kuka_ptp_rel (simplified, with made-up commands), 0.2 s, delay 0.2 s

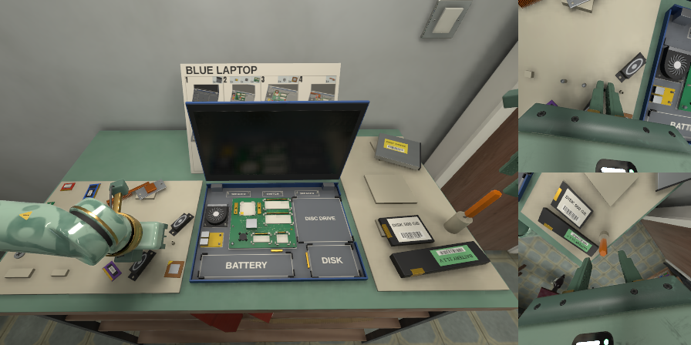R joints 116 81 -102 101 133 -116 -1, 423 -476 190, 1 0 -100, 86 -50 1, 48. L joints 98 58 -122 137 63 -81 116, 392 231 32, 40 0 -91, -1 -100 0, 6. Torso joints 323. Base. Head -1 47. Camera 151 -1 508, 68 -1 -73, -1 -100 0

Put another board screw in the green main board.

R: PTP_REL {A1 -0.06, A2 -0.05, A3 -0.02, A4 -0.15, A5 -0.04, A6 0.08, A7 -0.15}
L: PTP_REL {A1 1.72, A2 -3.85, A3 1.78, A4 0.45, A5 4.64, A6 -3.07, A7 3.49}
L: GRIP(5.6)
